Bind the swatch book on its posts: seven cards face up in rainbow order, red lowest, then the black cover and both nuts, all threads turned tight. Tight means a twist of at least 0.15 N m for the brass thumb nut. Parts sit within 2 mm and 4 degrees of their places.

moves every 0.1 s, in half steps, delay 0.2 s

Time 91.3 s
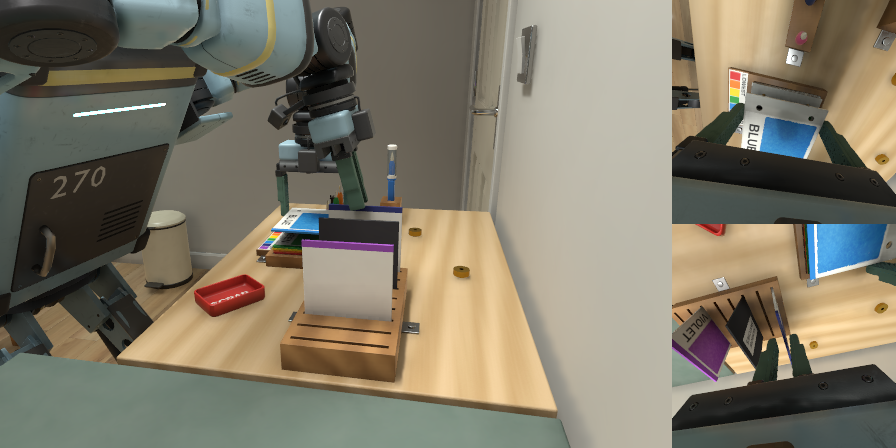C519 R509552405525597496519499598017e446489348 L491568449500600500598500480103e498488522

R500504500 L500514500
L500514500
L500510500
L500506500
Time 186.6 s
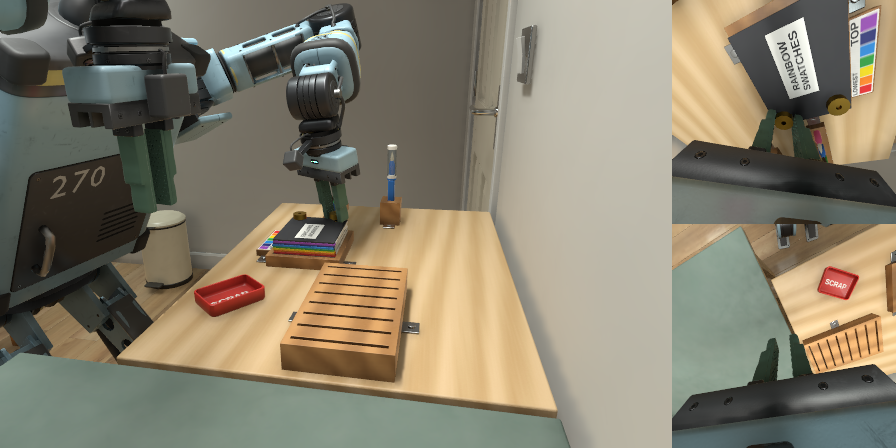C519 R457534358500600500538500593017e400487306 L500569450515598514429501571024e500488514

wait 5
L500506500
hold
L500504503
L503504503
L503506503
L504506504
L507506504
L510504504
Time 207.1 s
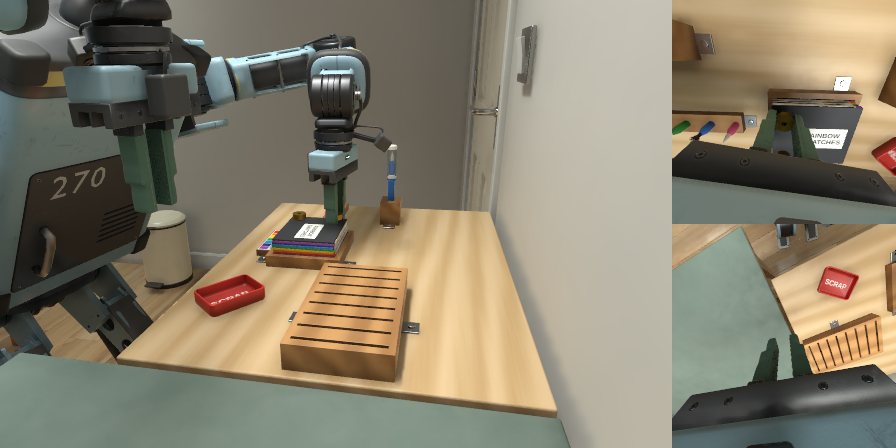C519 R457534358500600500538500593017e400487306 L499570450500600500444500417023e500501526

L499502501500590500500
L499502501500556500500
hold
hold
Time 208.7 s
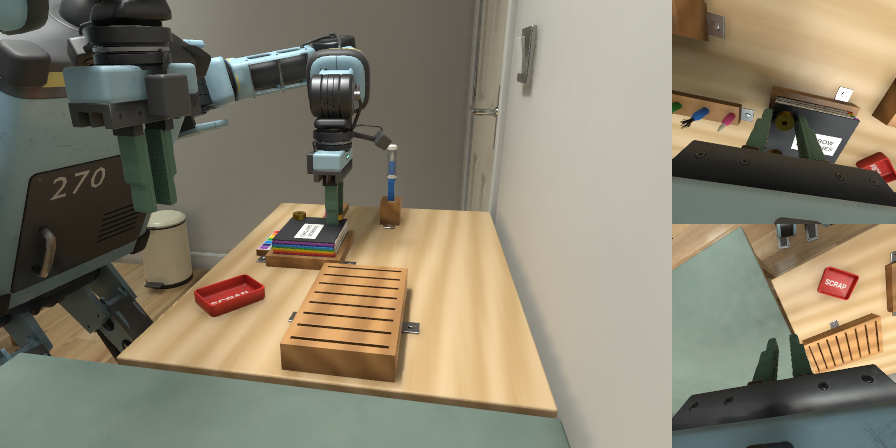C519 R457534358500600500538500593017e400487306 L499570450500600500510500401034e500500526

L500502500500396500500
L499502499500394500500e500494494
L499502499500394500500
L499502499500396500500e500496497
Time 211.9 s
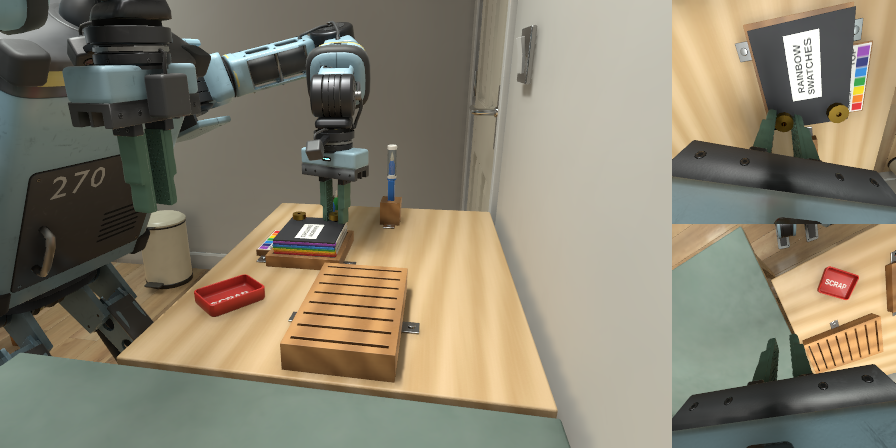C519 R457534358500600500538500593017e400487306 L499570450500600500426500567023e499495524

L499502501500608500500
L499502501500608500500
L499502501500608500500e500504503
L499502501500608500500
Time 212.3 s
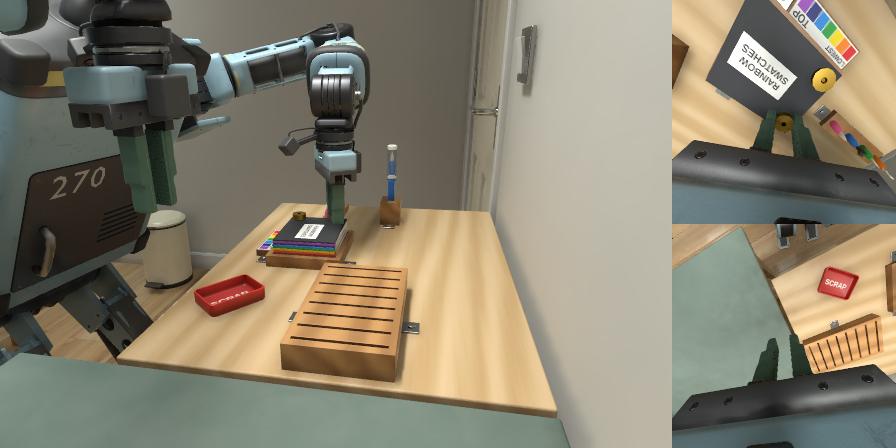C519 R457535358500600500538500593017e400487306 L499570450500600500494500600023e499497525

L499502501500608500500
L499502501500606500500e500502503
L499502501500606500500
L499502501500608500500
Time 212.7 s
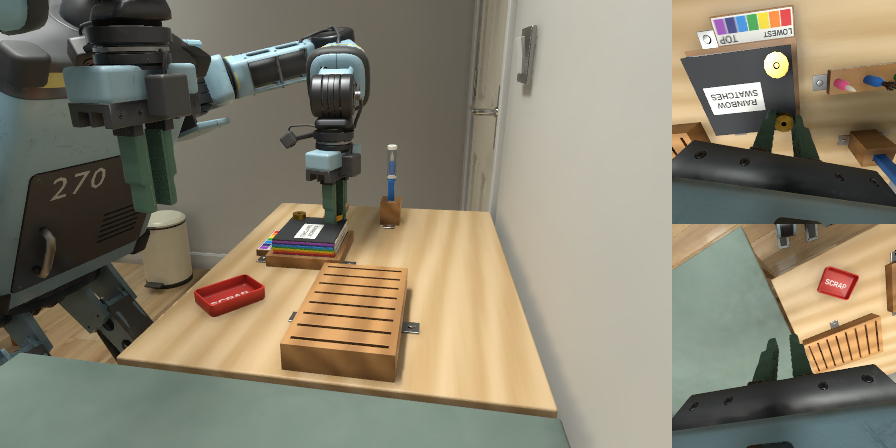C519 R457534358500600500538500593017e400488306 L499570450500600500567500574023e499497525

L499502501500608500500e501508501
L499502501500606500500
L499502501500606500500e500502500
L499502501500608500500
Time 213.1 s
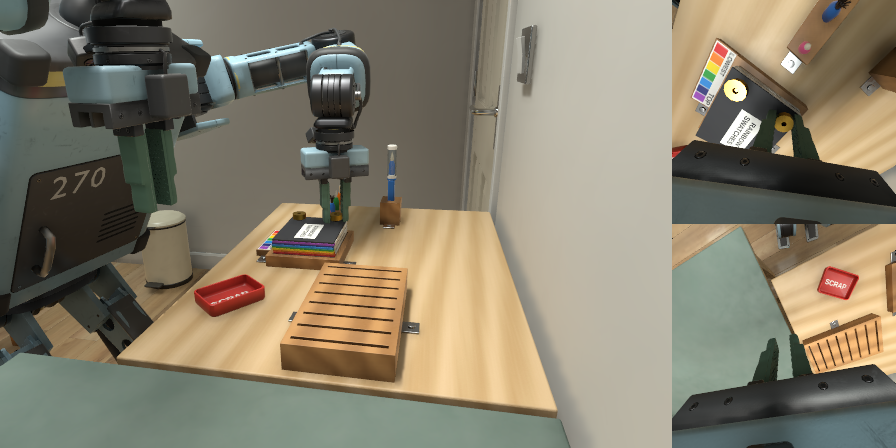C519 R457534358500600500538500593017e400487306 L499570450500600500600500504023e499499525

L497502500500608500500
L497502500500606500500e500502500
L497502500500606500500
L497502500500608500500
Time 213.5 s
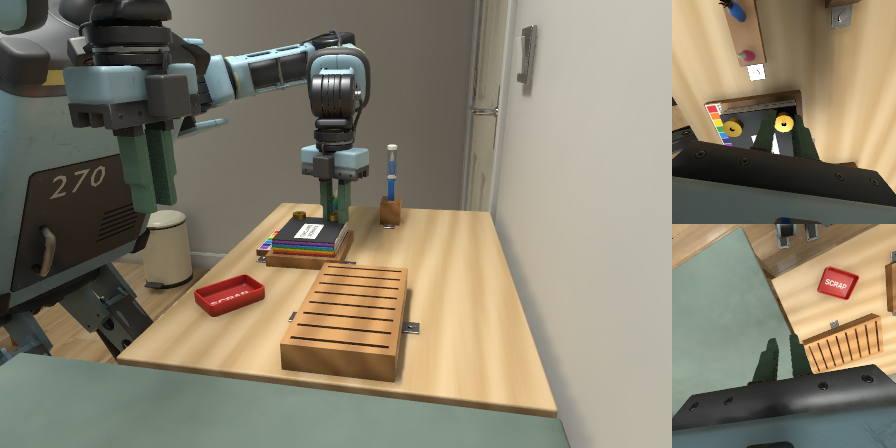C519 R457534358500600500538500593017e400488306 L499570450500600500573500431023e499500526

L499502501500608500500e500502503
L499502501500606500500
L499502501500606500500
L499502501500608500500e500502503
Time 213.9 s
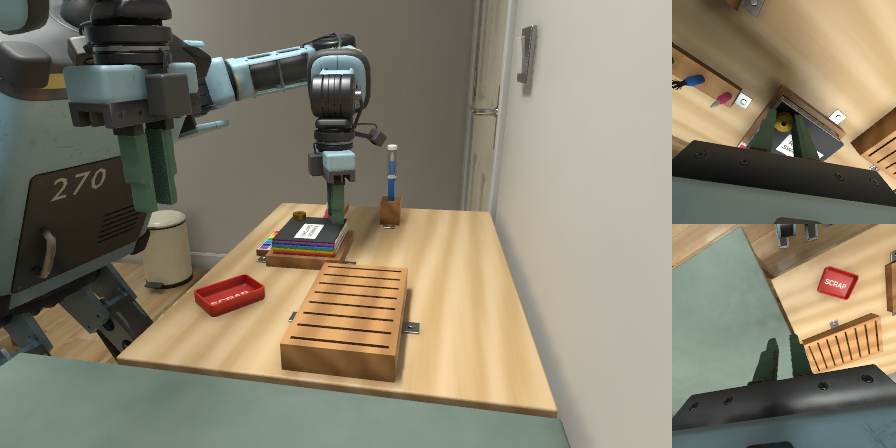C519 R457534358500600500538500593017e400488306 L499570450500600500501500400023e500500526

L499502501500608500500
L499502501500606500500
L499502501500602500500e500504503
L499504501500592500500
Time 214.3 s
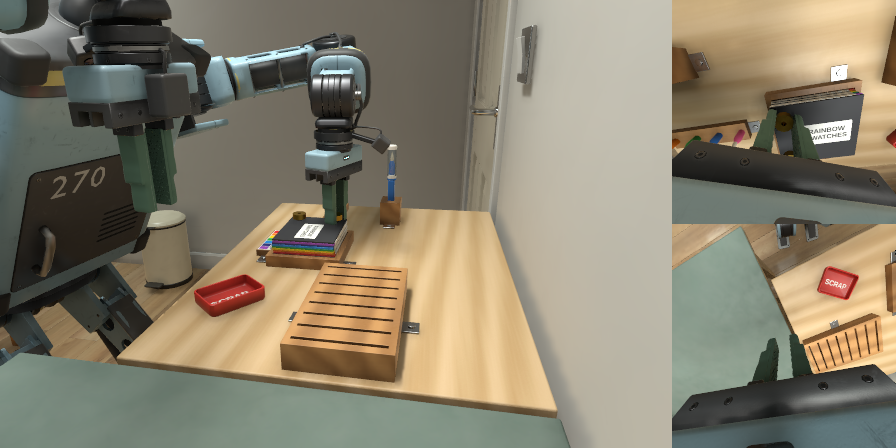C519 R457535358500600500538500593017e400487306 L499570450500600500430500429023e500502526

L499504501500558500500
hold
hold
hold
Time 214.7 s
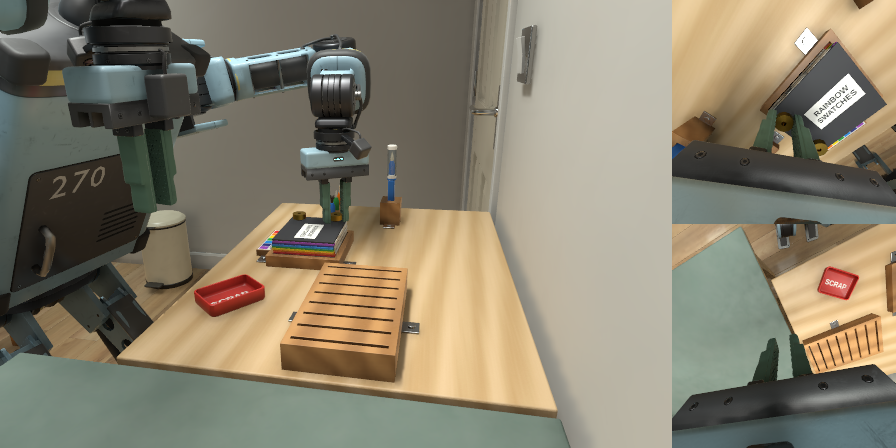C519 R457535358500600500538500593017e400487306 L499570450500600500403500474022e500502526

L500500500500500500500
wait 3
L499502501500490500511
L499502501500474500500
L499504501500442500500
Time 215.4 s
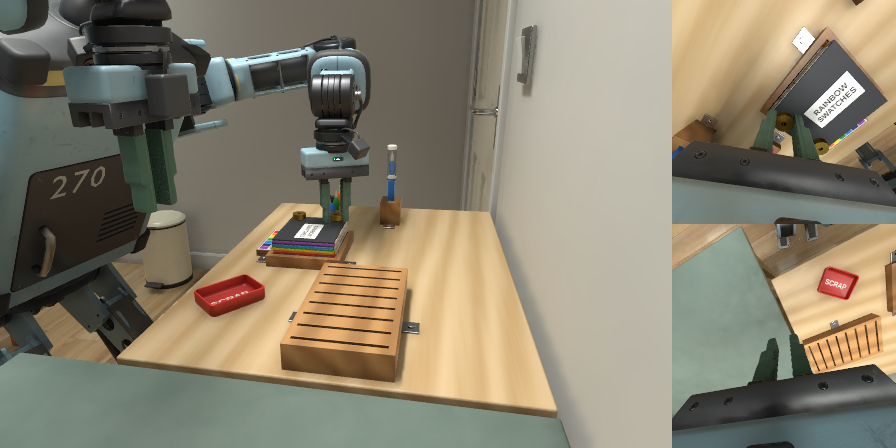C519 R457534358500600500538500593017e400487306 L499570450500600500404500471023e500502526

L497504500500412500500e500498500
L500504500500398500500
L501504499500396500500e500494497
L501504499500396500500
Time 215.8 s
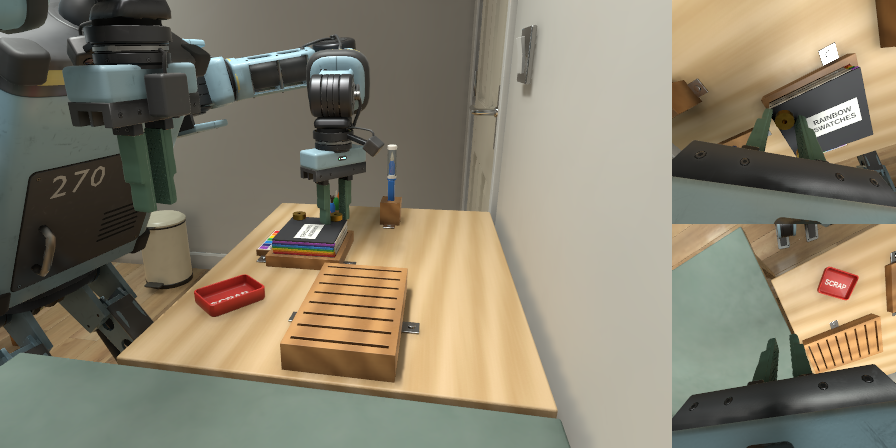C519 R457534358500600500538500593017e400487306 L499570450500600501436500423033e500502526

L503504500500394500500
L500504500501394501500e500494500
L501504501500394500500
L501504501500396500500
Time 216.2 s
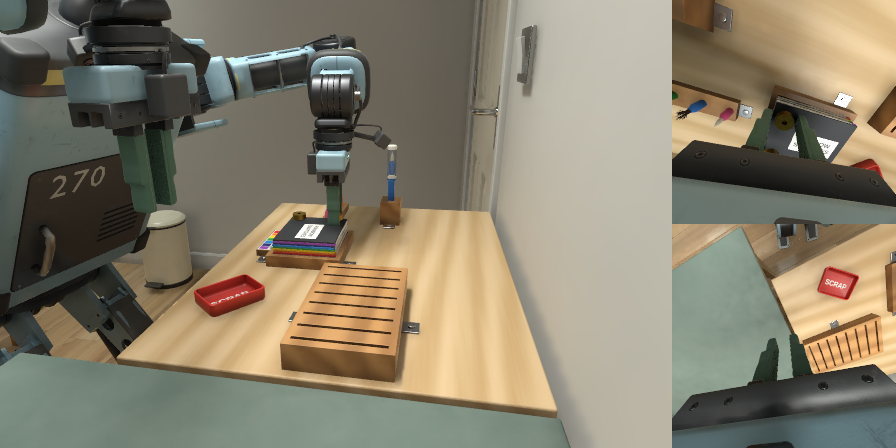C519 R457535358500600500538500593017e400488306 L499570450500600500510500401034e500501526

L501504501500396500500e500498500
L499504499501394501500
L497504497500394500500e500492497
L500504500500394500500
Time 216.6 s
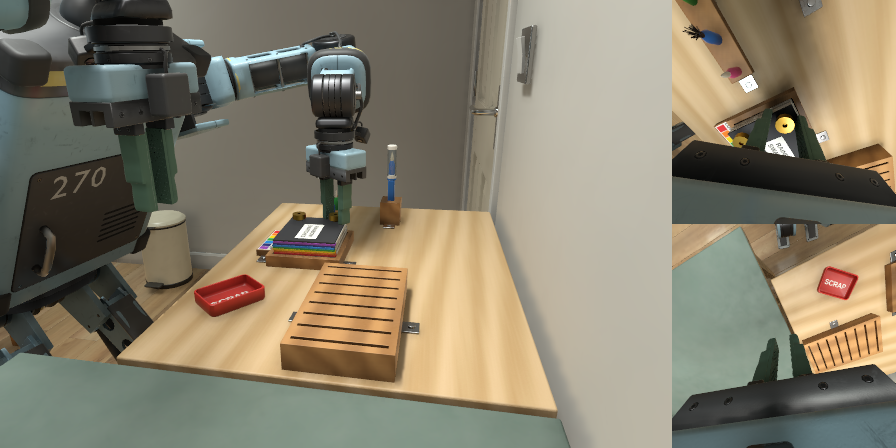C519 R457534358500600500538500593017e400487306 L499570450500600501578501438033e500500526

L501504501500396500500
L501504499500396500500e501500496
L500504500500394500500
L500504500500394500500e500496497
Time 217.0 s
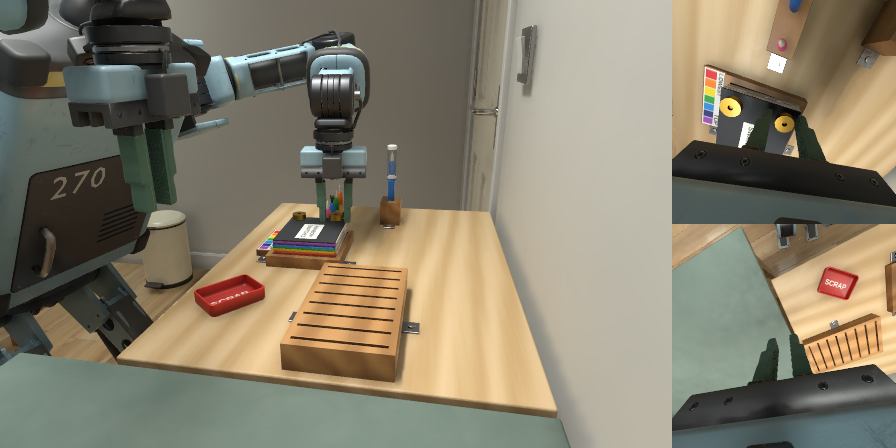C519 R457534358500600500538500593017e400487306 L499570450500600500598500522033e499499525

L501504499500394500500
L503504500500394500500e499492499
L503504500500396500500
L500504503501396501500
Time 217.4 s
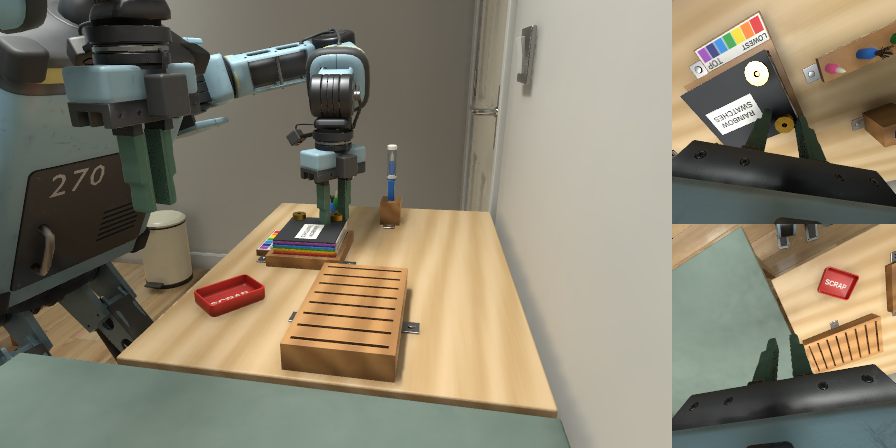C519 R457535358500600500538500593017e400487306 L499570450500600500560500580033e499498525

L500504503500394500500e499494501
L500504503500394500500
L497504500500396500500
L496504499500396500500e500494497
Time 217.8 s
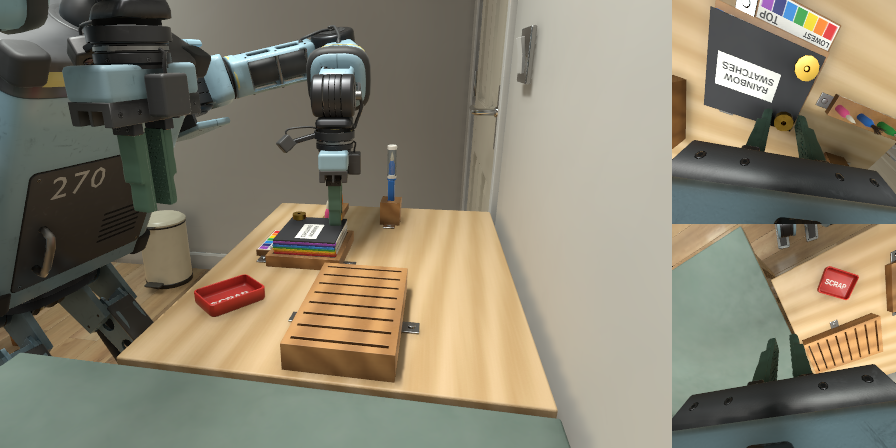C519 R457534358500600500538500593017e400487306 L499570450500600500485500599034e499497525

L497504500499398501500
L503504500500414500500
L501504499499436501500
L501504499500464500500
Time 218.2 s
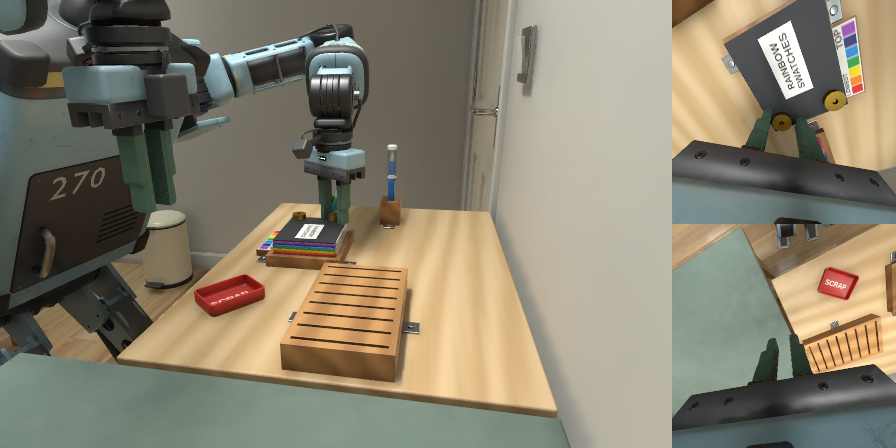C519 R457534358500600500538500593017e400488306 L499570450500600500420500559033e499496525

hold
L500504500500498500478
hold
hold
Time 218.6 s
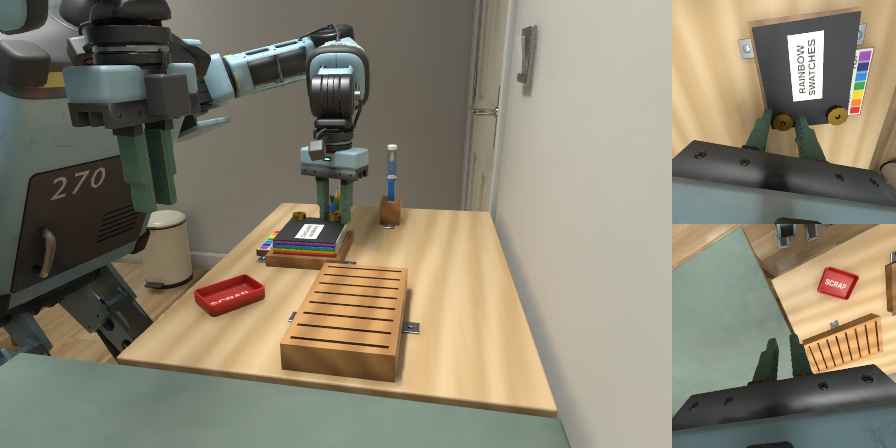C519 R457534358500600500538500593017e400488306 L499570450500600500414500550031e499496525

hold
L499504501501524501500e500494500
L499504501500562500500
L499504501500590500500
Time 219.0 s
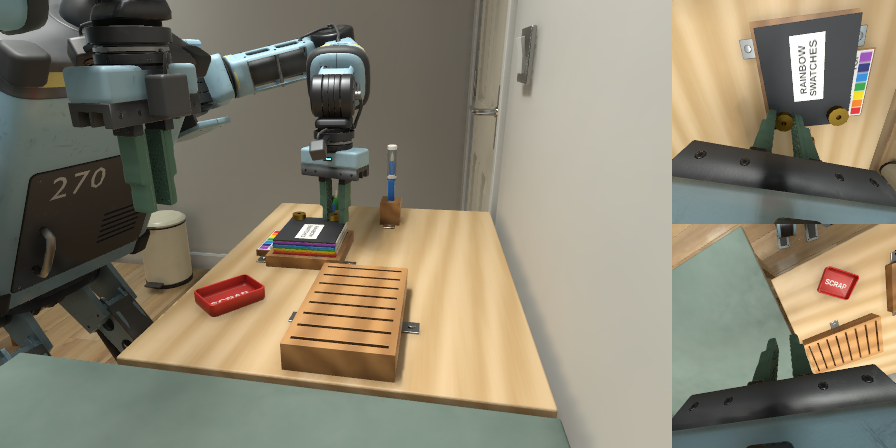C519 R457534358500600500538500593017e400488306 L499570450500600500417500556023e499496525

L497504503500602500500e501508501
L499504501500606500500
L499504501500608500500e500502503
L499504501500608500500
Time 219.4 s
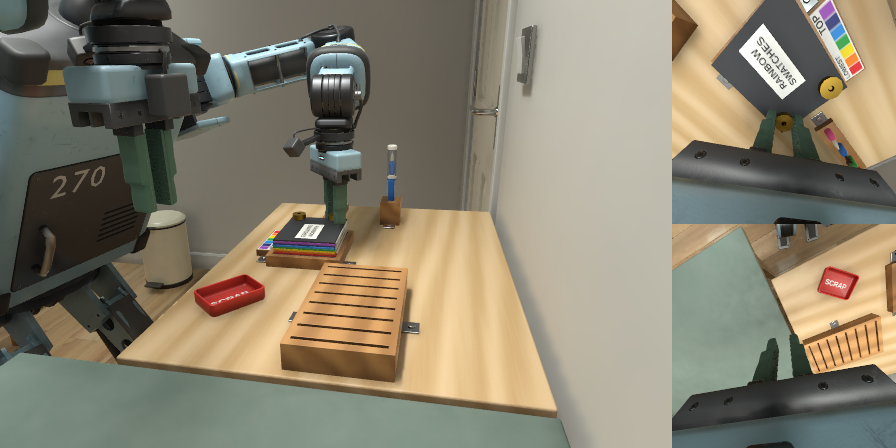C519 R457534358500600500538500593017e400487306 L499570450500600500474500597023e499497525

L499504501500608500500
L499504501500608500500e501508501
L499504501500606500500
L499504501500606500500e500504503
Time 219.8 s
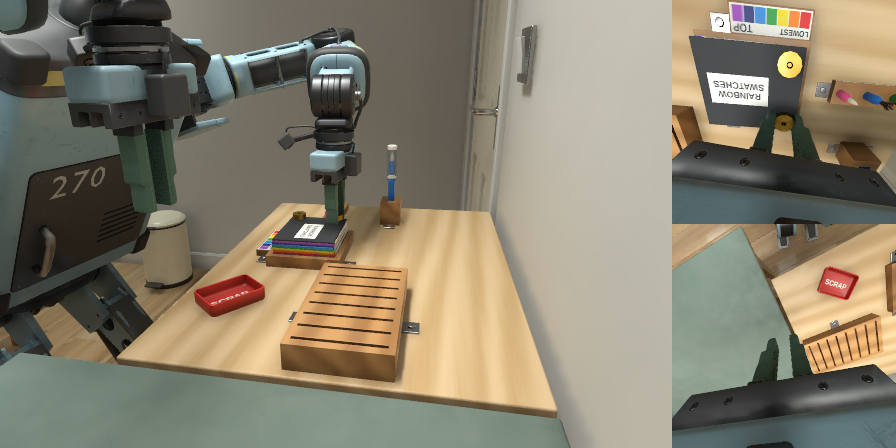C519 R457534358500600500538500593017e400487306 L499570450500600500551500586023e499498525

L499504501500608500500
L499504501500608500500
L499504501500608500500e500502500
L499504501500608500500
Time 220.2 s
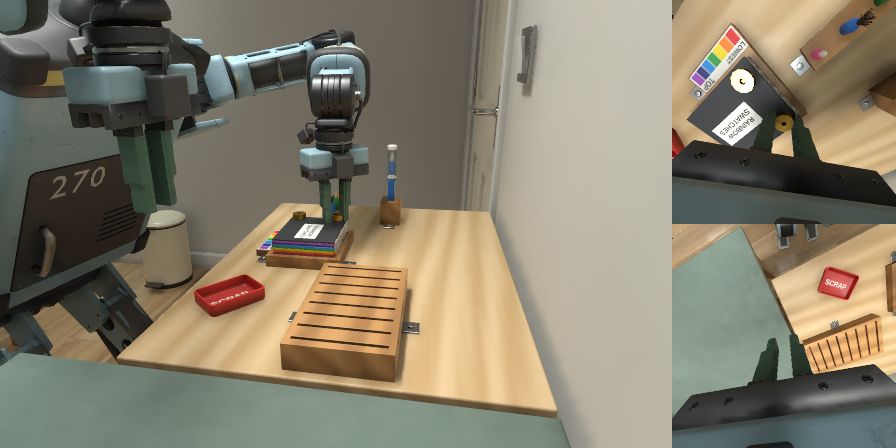C519 R457534358500600500538500593017e400487306 L499570450500600500597500524023e499500526

L499504501500608500500
L499504501500608500500e500502500
L497504500500608500500
L497504500500608500500
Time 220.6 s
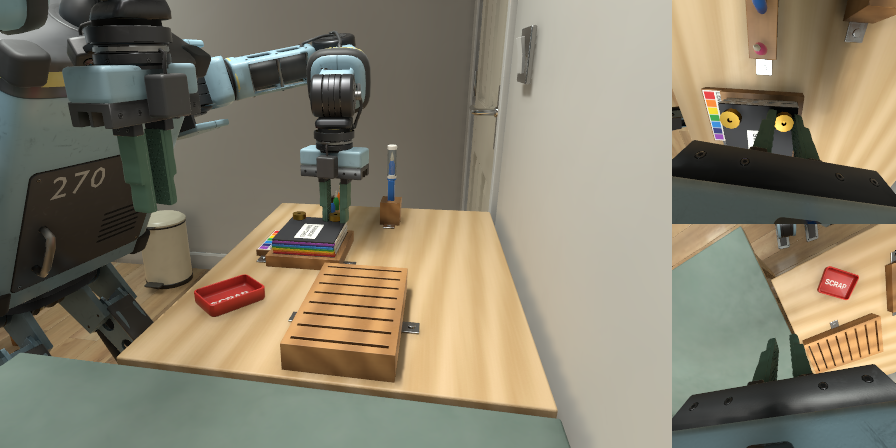C519 R457534358500600500538500593017e400488306 L499570450500600500585500447023e499500526

L499504501500608500500e501508501
L499504501500608500500
L499504501500608500500e500504500
L499504501500608500500
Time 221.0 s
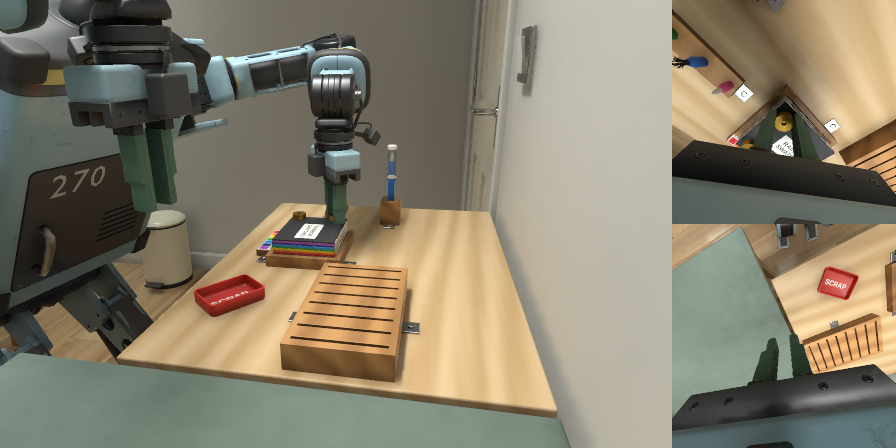C519 R457534358500600500538500593017e400487306 L499570450500600500521500402023e500501526

L499504501500606500500e500502500
L499504501500606500500
L499504501500608500500
L499504501500606500500e500504500
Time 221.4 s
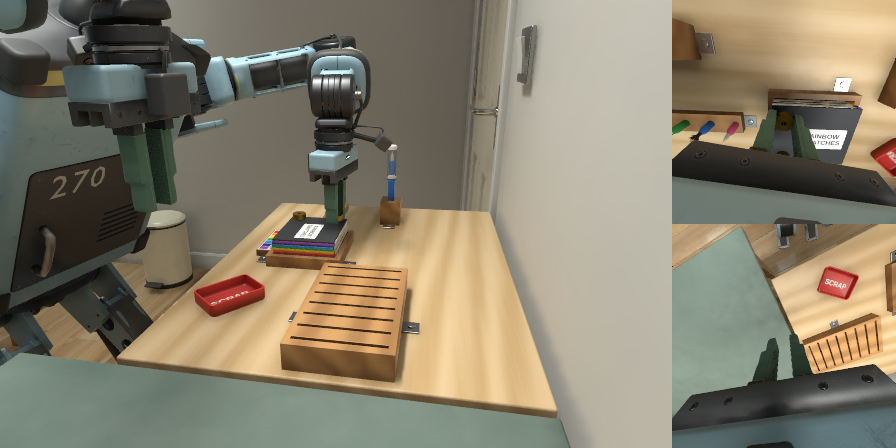C519 R457534358500600500538500593017e400487306 L499570450500600500445500416023e500502526

L499504501500602500500
L499504501500576500500
L499504501500538500500
hold
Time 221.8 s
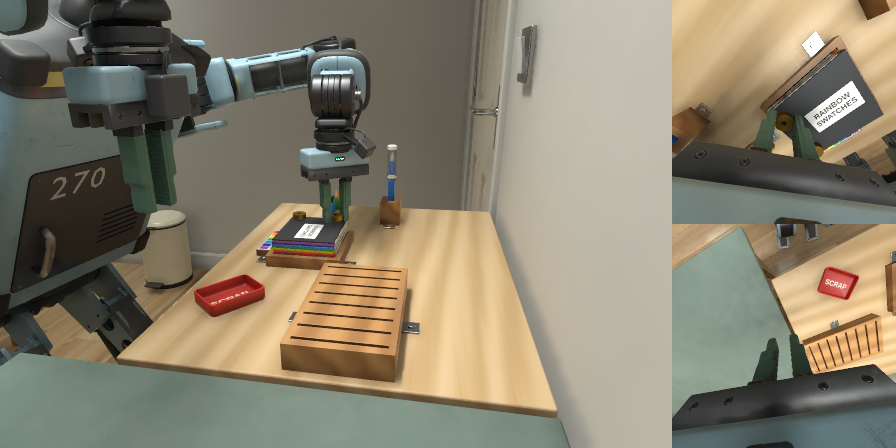C519 R457534358500600500538500593017e400488306 L499570450500600500404500471023e500503526

hold
L500500500500500500500
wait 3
L499502501500490500511
L499504501500474500500
L499504501500442500500
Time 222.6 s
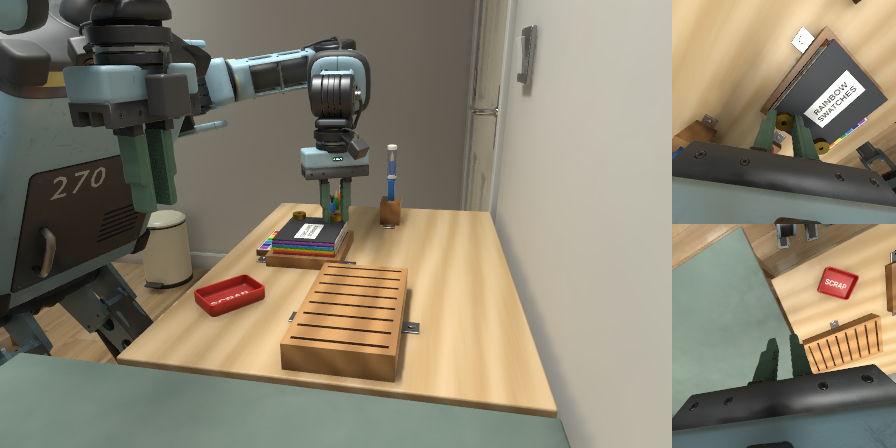C519 R457534358500600500538500593017e400487306 L499570450500600500403500475023e500503526

L497504500499410501500e499496501
L500504500500396500500
L500506500501396501500
L499504501501396501500e501500496
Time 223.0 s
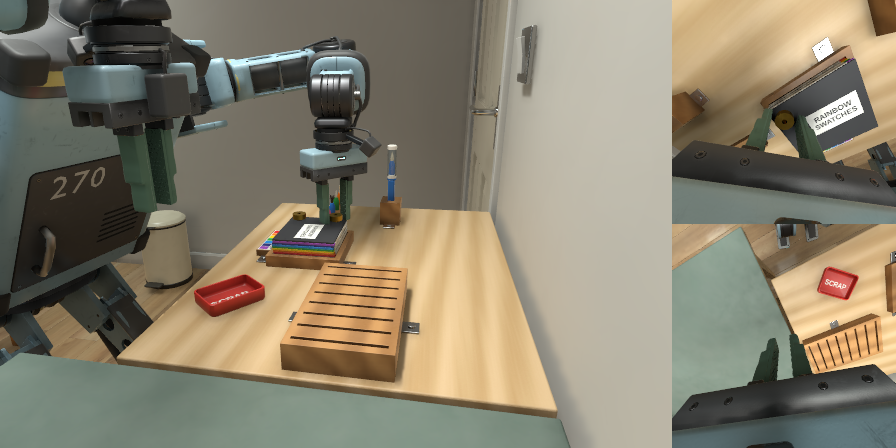C519 R457534358500600500538500593017e400487306 L499570450500600500428500430034e500502526

L499504501501394501500
L497504500500394500500e500498500
L501504501500394500500
L501504501500394500500e499492499
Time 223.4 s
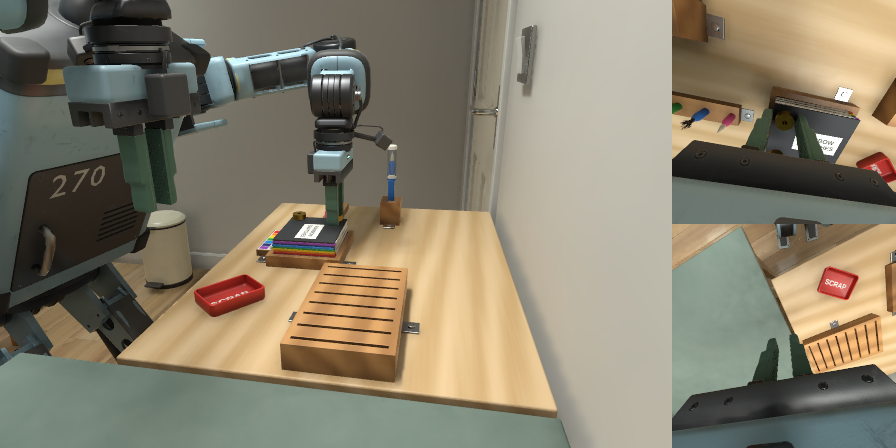C519 R457535358500600500538500593017e400487306 L499570450500600500510500400033e500502526

L499504499499396501500
L499504499500396500500
L501504499500394500500e500496497
L501504499500394500500
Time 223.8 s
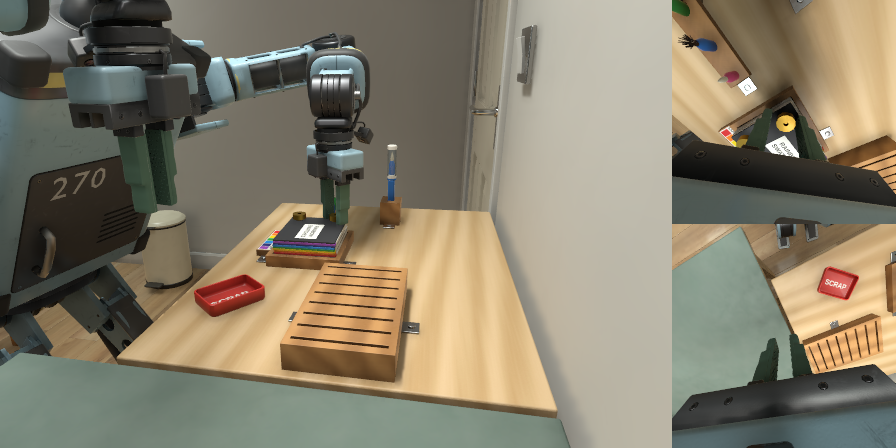C519 R457534358500600500538500593017e400488306 L499570450500600500571500430034e500501526

L501504499500394500500
L500504500500394500500e500494497
L500504497499394501500
L501504499500394500500
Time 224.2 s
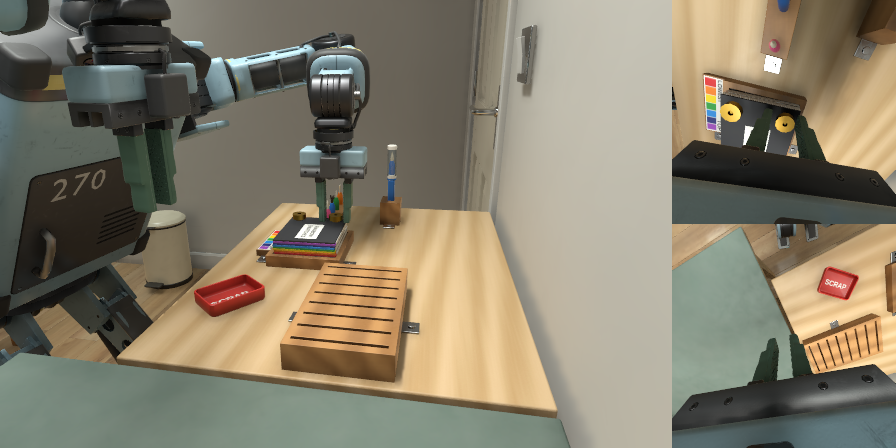C519 R457534358500600500538500593017e400488306 L499570450500600500600500502033e499500526

L500506503501396501500e500498500
L499504501500396500500
L500504503500394500500
L501506501500394500500e500498500
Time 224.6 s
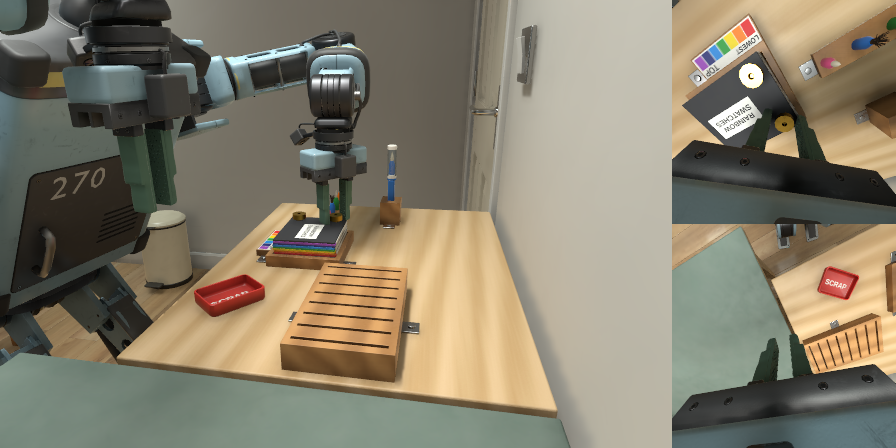C519 R457534358500600500538500593017e400487306 L499570450500600500568500573033e499499525

L503504500500398500500
L499504501501414501500e500494494
L500504500500436500500
L501504501500464500500
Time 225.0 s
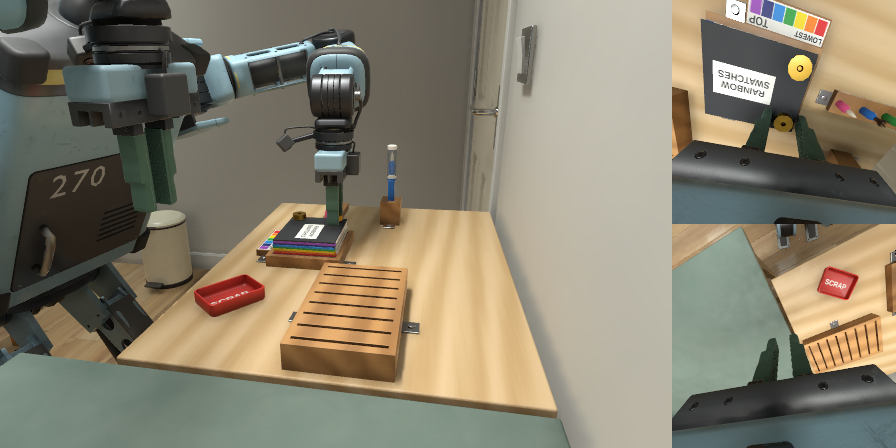C519 R457535358500600500538500593017e400487306 L499570450500600500498500600034e499498525

L504504501500488500477
hold
hold
hold
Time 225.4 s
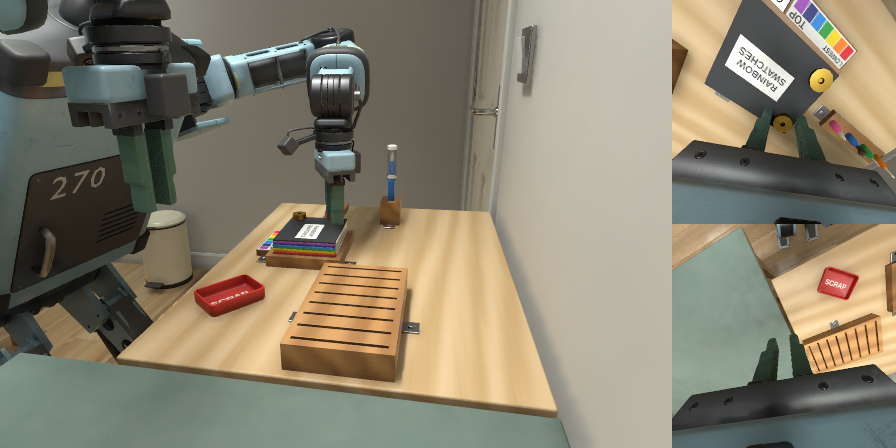C519 R457534358500600500538500593017e400487306 L499570450500600500476500597025e499498525

L500504503500508500500
L500504503500540500500
L500504503500576500500e500504500
L501504501500596500500
